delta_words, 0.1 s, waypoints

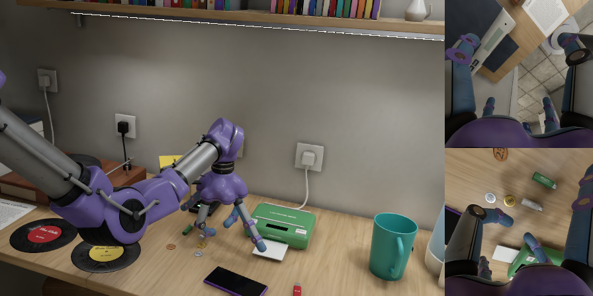R 20 612 1002, 0 100 0, 68 0 73, 37, tips 0 -29 163, 143 0 160, 0 28 163, -143 0 160. L -858 278 1135, 0 100 0, 94 0 -34, 195, tips 0 110 179, 110 0 179, 0 -110 179, -110 0 179. Camera 647, 2 35 94, 100 -4 0

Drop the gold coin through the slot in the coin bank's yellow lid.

R left 35 near 15 cw 4 close 1t500500499i504500497m500499500r496500497 L right 0
